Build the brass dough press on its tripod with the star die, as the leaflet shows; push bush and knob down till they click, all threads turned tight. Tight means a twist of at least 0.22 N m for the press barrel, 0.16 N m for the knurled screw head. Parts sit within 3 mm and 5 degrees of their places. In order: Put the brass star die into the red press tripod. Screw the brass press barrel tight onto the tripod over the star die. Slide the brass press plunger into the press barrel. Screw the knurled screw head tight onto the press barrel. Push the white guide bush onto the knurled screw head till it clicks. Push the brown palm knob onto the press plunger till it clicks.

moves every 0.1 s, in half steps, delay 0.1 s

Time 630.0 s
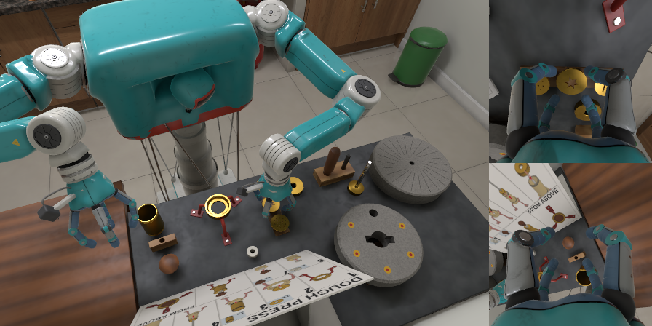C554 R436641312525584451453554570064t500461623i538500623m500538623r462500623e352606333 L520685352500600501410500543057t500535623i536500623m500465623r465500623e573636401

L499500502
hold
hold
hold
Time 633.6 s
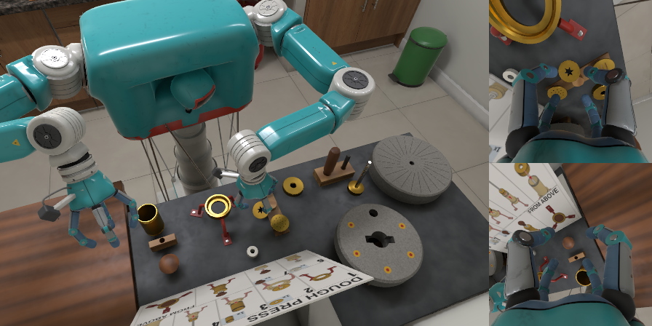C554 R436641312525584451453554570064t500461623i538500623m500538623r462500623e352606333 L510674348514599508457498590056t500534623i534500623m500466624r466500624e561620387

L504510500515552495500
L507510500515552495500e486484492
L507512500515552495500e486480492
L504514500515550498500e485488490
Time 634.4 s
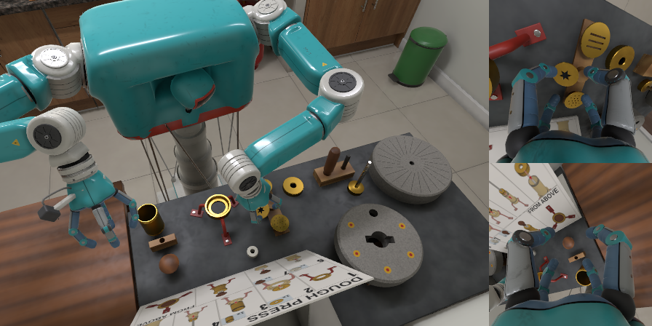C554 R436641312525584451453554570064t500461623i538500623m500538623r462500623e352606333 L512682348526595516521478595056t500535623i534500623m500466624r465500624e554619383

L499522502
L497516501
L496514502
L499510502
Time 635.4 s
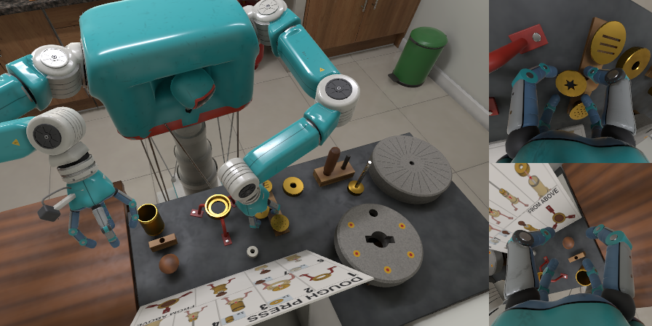C554 R436641312525584451453554570064t500461623i538500623m500538623r462500623e352606333 L512688348526595516522478595055t500535623i534500623m500466623r465500624e554622383

L502500501
hold
L501502503
Lm500499500
L501500503
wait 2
Lt500492500i493500500m500507500r508500499
Lt500488500i489500500m500512500r513500499
Lt500488500i489500500r513500500
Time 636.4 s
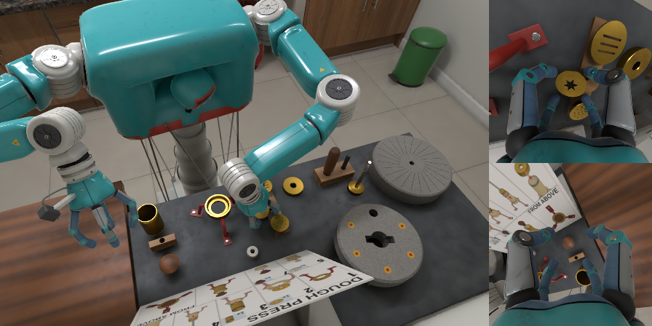C554 R436641312525584451453554570064t500461623i538500623m500538623r462500623e352606333 L512688348526595516522478595050t500531623i532500623m500468623r468500623e554622384

Lt500499499i499500499m500501499r502500499
Lt500496497i494500497m500506497r505500497
Lt500495497i492500496m500509496r508500496
Li491500497
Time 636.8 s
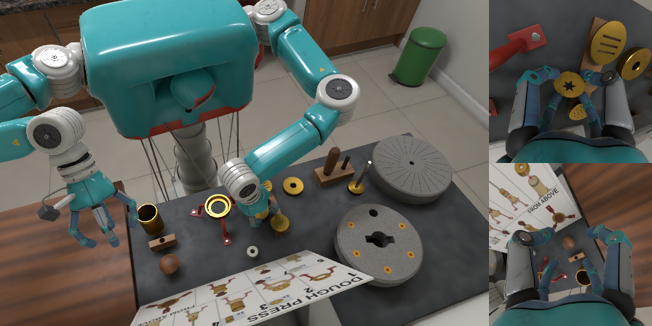C554 R436641312525584451453554570064t500461623i538500623m500538623r462500623e352606333 L512688348526595516522478595044t500528623i529500623m500471623r472500623e554622384

Li492500498
L499500502i496500499m500507498r506500498
Lt500494498i495500499m500508498r507500498
Lt500493498i493500499m500509498r509500497
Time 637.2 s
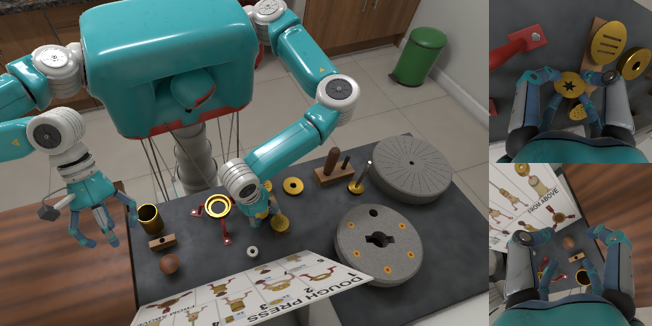C554 R436641312525584451453554570064t500461623i538500623m500538623r462500623e352606333 L512688348526595516522478595043t500528623i527500622m500472622r473500623e554622384

Lt500492497i492500498m500510497r510500496
hold
hold
L501500503
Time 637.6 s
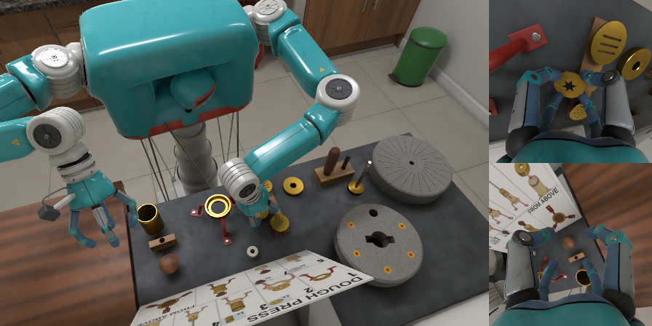C554 R436641312525584451453554570064t500461623i538500623m500538623r462500623e352606333 L512688348526595516522479595041t500527623i527500622m500473622r473500622e554622384

hold
Li491500497r511500496
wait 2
Lt500488496i486501495m500515495r516501494
L499500502t500486494i482501493m500518493r520501492
Lt500485494i481501493m499519493r520501492
Li481501492m499519492r520501492
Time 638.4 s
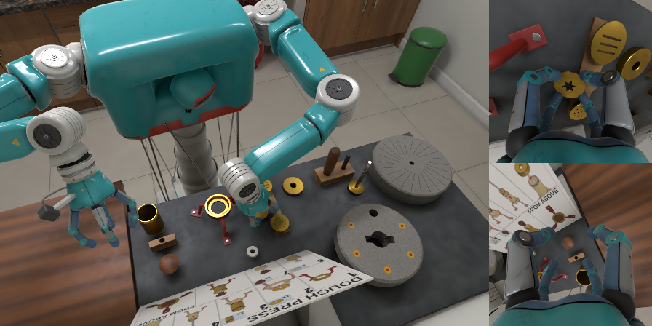C554 R436641312525584451453554570064t500461623i538500623m500538623r462500623e352606333 L512688348526595516522479595040t500527622i527500622m500473622r474500622e554622384

L499498502i481501492r520501492
Li481501492r520501492
hold
hold
L499494502
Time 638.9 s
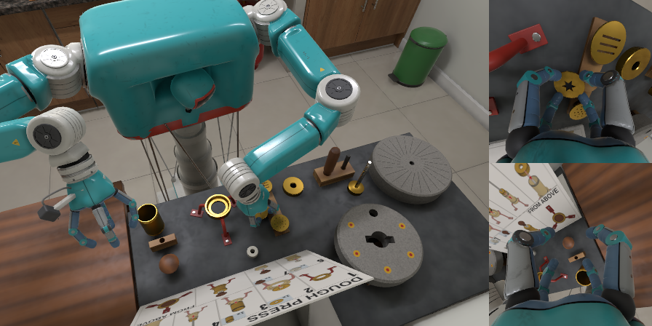C554 R436641312525584451453554570064t500461623i538500623m500538623r462500623e352606333 L512688348526595516522478595040t500526622i527500622m500473622r474500622e554622383

L501490503
L502486501i481501492m499519492r519501492
L502484501t500486494i480501492m499519492r519501492
L501478503i480501492r519501492
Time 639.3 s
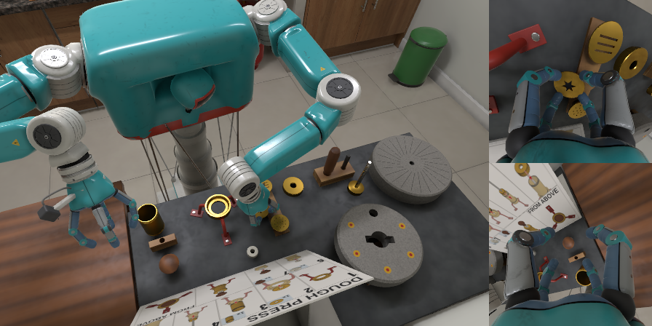C554 R436641312525584451453554570064t500461623i538500623m500538623r462500623e352606333 L512686348526595516521478595040t500526622i527500622m500473622r474500622e554621384

L499468502499500502500i480501491r519501492
L499454502496500507500i480501491r519501492
L498440503494500510500i480501491r519501492
L495430504492500514500i480501491r519501492
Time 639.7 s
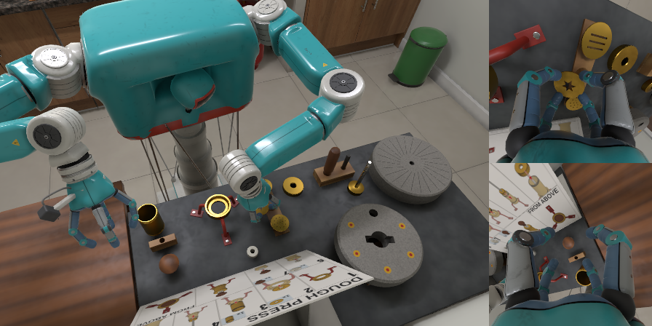C554 R436641311525584451453554570064t500461623i538500623m500538623r462500623e352606333 L512679348523596514522481596040t500526622i527500623m500473622r474500622e557616385

L493426503490500515500i480501491r519501492
L486426500489500517500i480501491r519501492
L477432500489500517500i480501491r519501492
L462442497489500517500i480502491r519502492
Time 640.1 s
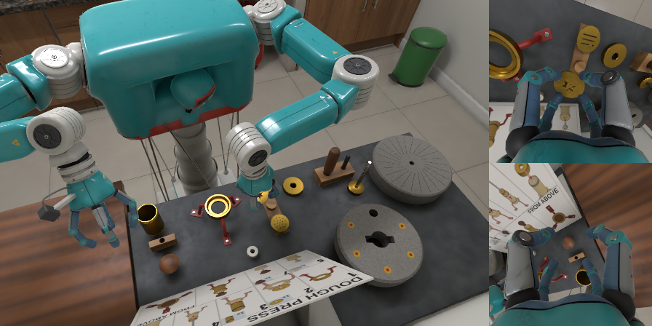C554 R436641312525584451453554570064t500461623i538500623m500538623r462500623e352606333 L509664348512599507524491597040t500526622i527500623m500473622r474500622e562609388

L447456495490500515500i480502491r519502493
L434474492495500511500i480502491r519502493
L430488492497500508500i480502490r519502492
L430500492i480502491r519502492
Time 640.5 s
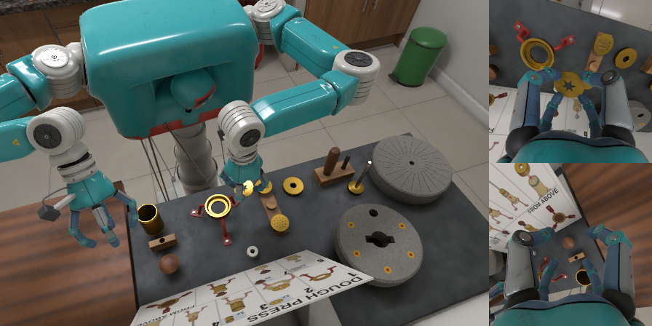C554 R436641312525584451453554570064t500461623i538500623m500538623r462500623e352606333 L497656346501600501524498597040t500526622i527500623m500473622r474500622e556607384

L435508490497500501500i480502491r519502492
L452518494i480502491r519502492
L471522498i480502491r519502492
L488514500i480502490r519502492
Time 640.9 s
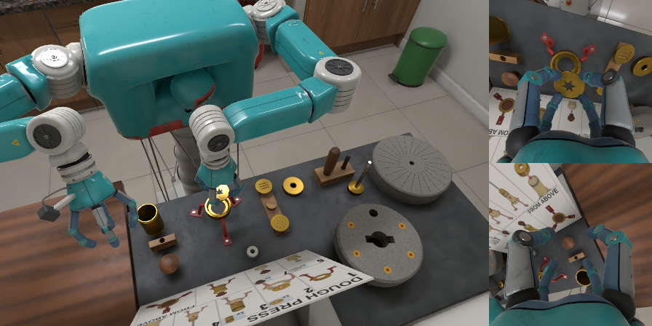C554 R436641312525584451453554570064t500461623i538500623m500538623r462500623e352606333 L485659344501600500525500597040t500526622i527500623m500473622r474500622e547609380

Li480502490r519502492
L499498502i480502490r519502492
Li480502490r519502492
L501502503i480502490r519502492
L501522503i480502490r519502492
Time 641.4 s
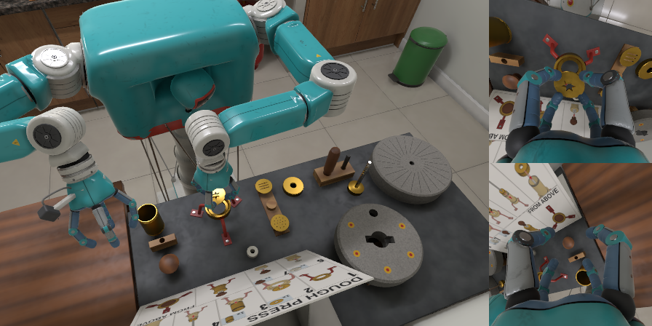C554 R436641312525584451453554570064t500461623i538500623m500538623r462500623e352606333 L484661344501600500525500597040t500526622i527500623m500473622r474500622e547610380

L501540503i480502490r519502492
L501542503i480502490r519502492
L501534503i480502490r519502492
L501526503499500502500i480502490m500520491r519502492
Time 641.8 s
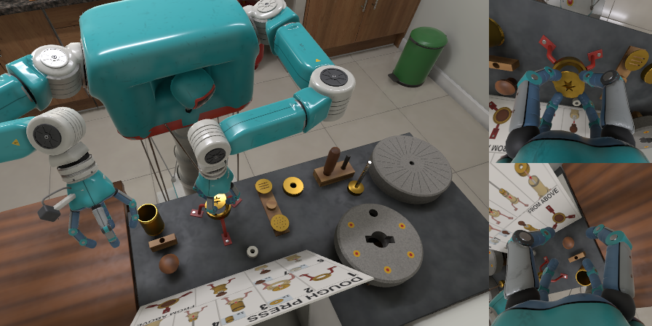C554 R436641312525584451453554570064t500461623i538500623m500538623r462500623e352606333 L484669344501600500525500597040t500526622i527500623m500473622r474500622e547615380

L499516502t500490496i484501493m500515494r514501494
L500506500t500497499i495501498m500505498r505501498
Lt500501500i501500500m500499500r499500500
L499496502500498500500t500502500i502500500m500498500r498500500
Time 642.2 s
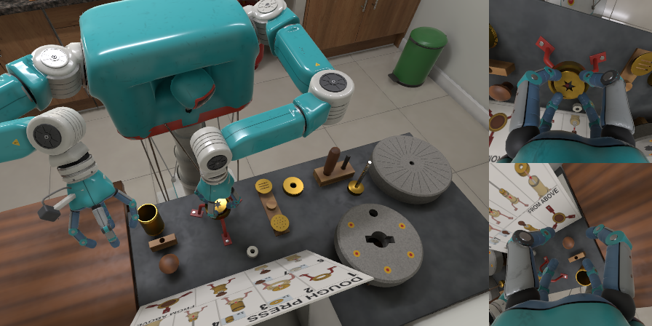C554 R436641312525584451453554570064t500461623i538500623m500538623r462500623e352606333 L484672344500600500525500597041t500527622i527500623m500473622r473500622e548616380

Lt500503500i504500500m500496500r497500500
Lm500497500r497500500
Lt500503500i503500500m500497500r496500500
L501496503t500503501m500498501r497500501
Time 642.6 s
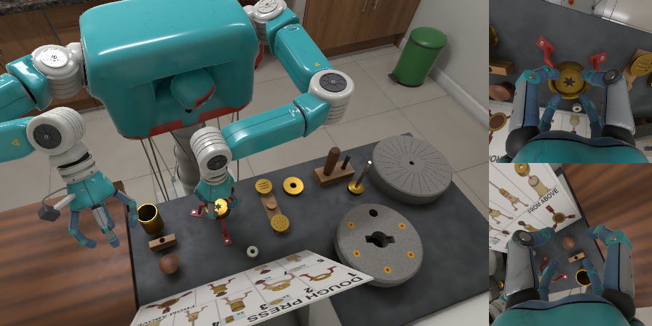C554 R436641312525584451453554570064t500461623i538500623m500538623r462500623e352606333 L484672344500600500524500597047t500530622i530500623m500470622r471500622e548616380

Li502500501
R500500504502498501500 L502494501t500497501i497500501m500503501r502500501
R502514520505490510500 L510476504497494501500t500489500i489500500m500512500r511500500
R506530539512478519500 L524456508489490503500t500488500i488500500m500512500r512500500
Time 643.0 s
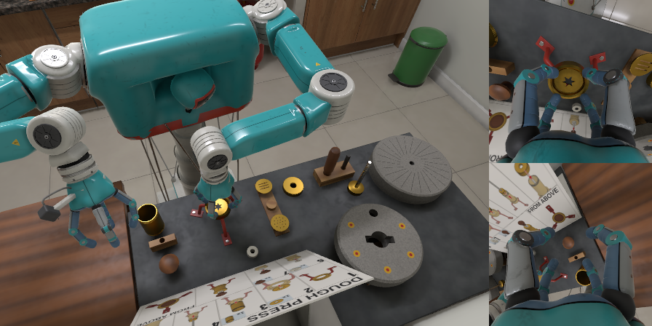C554 R436641312525584452452554570064t500461623i538500623m500538623r462500623e352606333 L485672345500600500524500597050t500531623i532500623m500468623r468500623e548616380

R512546557525460532500 L557452514474482507500t500496499i496500499m500504499r504500499
R511558568537446542500 L591454521460476511500t500495498i491500497m500508497r508500497
R513562574545438542500 L610462528451472510500t500497500i496500500m500503500r503500500
R513560574543438536500 L611466529446470507500t500496499i494500498m500506498r506500499
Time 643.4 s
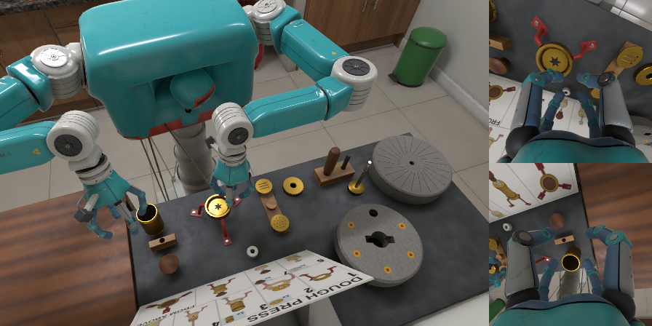C554 R438653325512597479420522556064t500461623i538500623m500538623r462500623e362610328 L500661347496597477508524597028t500521622i520500622m500480622r479500622e570611394

R509552562530452524500 L610470528452468505500t500492497i488500495m500512495r512500495
R506538546514468511500 L611472527463468503500t500500501i500500501m500500501r501500501
R502518527505484503500 L609472526479470499500t500498499i497500499m500503499r503500499
L602472521493474496500t500504502i506500503m500494503r494500503
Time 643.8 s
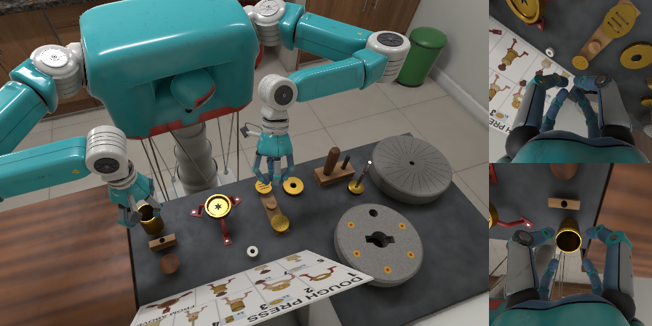C554 R440663338500600500405500530064t500461623i538500623m500538623r462500623e369616326 L524655352502585447485553583017t500516622i514500621m500486621r486500621e588609417

R499498502500500500500 L584478517500480496500i504500502m500496502r496500502
L560484514502486497500
L531490507t500501501
hold
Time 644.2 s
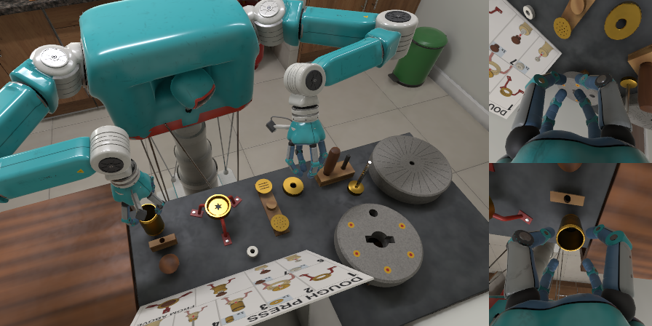C554 R440664338500600500404500529064t500461623i538500623m500538623r462500623e369616326 L541651355511584447475554580024t500519623i518500623m500482623r482500623e593605427

hold
hold
R499516502
R499534502
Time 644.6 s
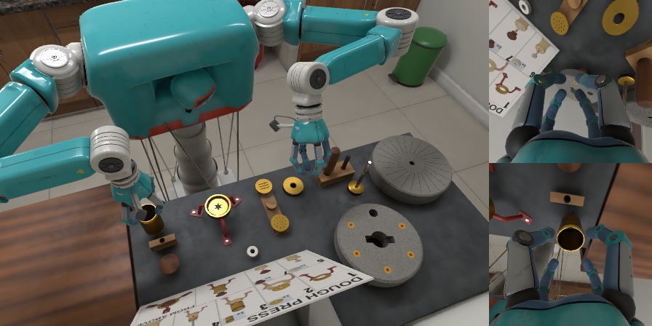C554 R440665338500600500404500530064t500461623i538500623m500538623r462500623e369616326 L541651355511584447476554581024t500519623i518500623m500481623r481500623e593605427

R499542502
R499540502
R499532502
R499524502
